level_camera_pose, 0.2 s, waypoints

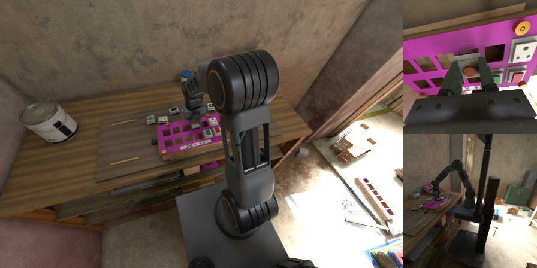R -31 576 477, 0 100 0, 96 0 28, 31. Base. Camera 677, 0 82 57, 100 0 0
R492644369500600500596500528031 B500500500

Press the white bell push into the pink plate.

R492644370500600500596500528000
